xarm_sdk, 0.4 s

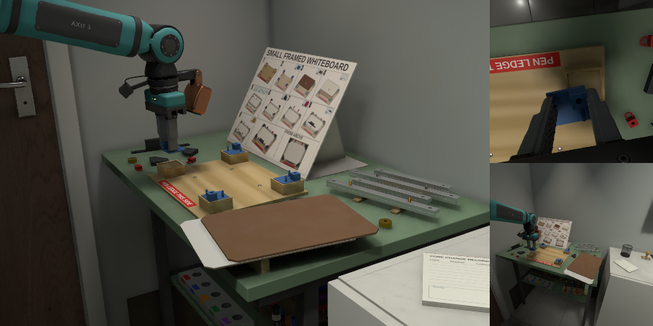R 607 48 890, 0 0 -100, -2 100 0, 32. Base. Camera 58 -1116 1258, 52 80 -32, 83 -56 -5
arm.set_servo_cartesian([606.6, 48.3, 889.7, -179.8, -0.1, -178.8])
arm.set_gripper_position(251)
base.move(0.0, 0.0, 0.0)

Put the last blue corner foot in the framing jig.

arm.set_servo_cartesian([607.0, 72.1, 862.9, -179.9, -0.2, -185.9])
arm.set_gripper_position(177)
base.move(0.2, -0.1, 0.0)
